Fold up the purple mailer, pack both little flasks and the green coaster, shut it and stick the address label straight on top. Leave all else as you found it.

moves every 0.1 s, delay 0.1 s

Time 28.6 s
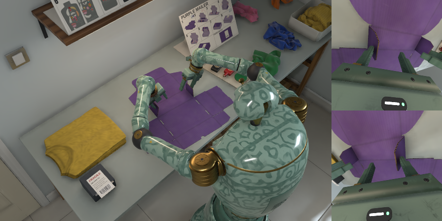C553 R530838538467591476575541552070e616792524 L498839514534591523575459552070e479797429

R485510489490500516500 L515511510511500485500
R490512492490501516500 L511512507511500485500
R494512495490501515500 L507512504510500485500
R497511497493500510500 L504511502507500490500
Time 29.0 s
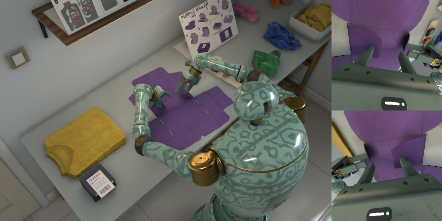C553 R524842533447576463562565544070e618802522 L505843518553576537563435543070e482806426

R498510498496500506500 L503510501504499494500
R499505498 L502505500
R500500499 L501500499500500500500
R502493501501500497500 L498493498498500503500
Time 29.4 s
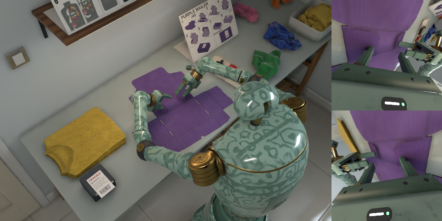C553 R523846532439567458555574539070e619808520 L506847519561567543555426538070e483812424

R505484504504500493500 L495485496496500506500
R511479507507500490500e503475511 L490479493493500510500
R515480509509500488500 L486480489491500513500
R520484513510500486500 L481484486490500514500
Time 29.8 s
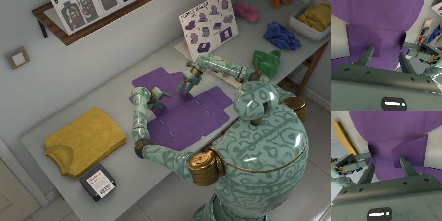C553 R524842534444573461560569542070e620802522 L504843518556573539560431541070e480806425

R525487517510500485500 L476487482490500514500
R531484520509500486500 L471483477490500514500
R537481517508499487500 L471481472491500512500
R541489499508499489500 L487488463492501510500
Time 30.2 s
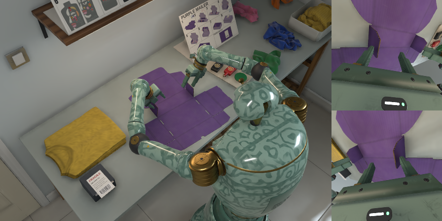C553 R533835540460588473572548550070e622791526 L495836511540588528572452550070e475796423

R541501479507500491500 L505500454493501509500
R540507467505500492500 L517507451494500508500
R539509463504499492500 L521509452495500507500
R538510462504499492500 L522511452494501507500
